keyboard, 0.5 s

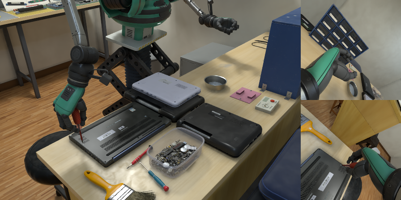R -233 488 673, 7 97 24, -66 22 -72, 10, tips 16 33 124, 24 59 125, 5 56 125, -10 43 56, -22 42 51. L 365 377 1313, -19 2 -98, -98 3 20, 42, tips 15 -18 124, 23 -75 126, 6 -75 125, -10 -40 66, -21 -39 60. Base. Camera 584, -1 51 86, 100 2 0

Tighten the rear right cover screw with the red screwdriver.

R> a1 f4 w1 x9
